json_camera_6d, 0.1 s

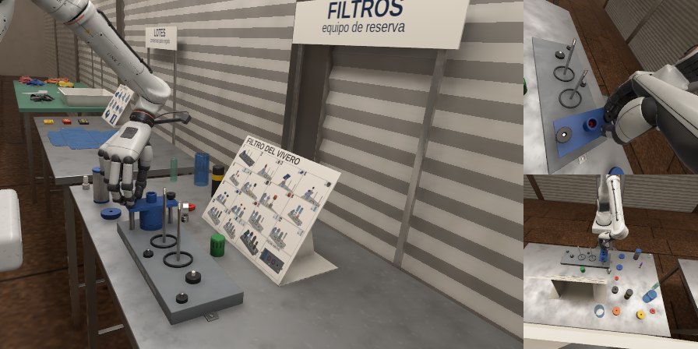R -343 56 1013, -9 95 29, -25 26 -93, 32, tips 21 40 176, 34 93 178, 9 93 178, -14 57 93, -31 55 84. Base. Camera 507, 9 -95 -29
{"arm": {"position": [-0.343, 0.056, 1.013], "rotation": [0.965, 0.159, -0.209, -0.245, 0.260, -0.934], "gripper": 0.032, "thumb": [0.021, 0.040, 0.176], "index": [0.034, 0.093, 0.178], "middle": [0.009, 0.093, 0.178], "ring": [-0.014, 0.057, 0.093], "little": [-0.031, 0.055, 0.084]}, "base": [0.000, 0.000, 0.000]}

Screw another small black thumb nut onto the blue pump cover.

{"arm": {"position": [-0.343, 0.057, 1.012], "rotation": [0.996, 0.075, 0.045, 0.021, 0.294, -0.956], "gripper": 0.032, "thumb": [0.020, 0.040, 0.176], "index": [0.033, 0.094, 0.178], "middle": [0.009, 0.094, 0.177], "ring": [-0.014, 0.057, 0.093], "little": [-0.030, 0.055, 0.084]}, "base": [0.000, 0.000, 0.000]}
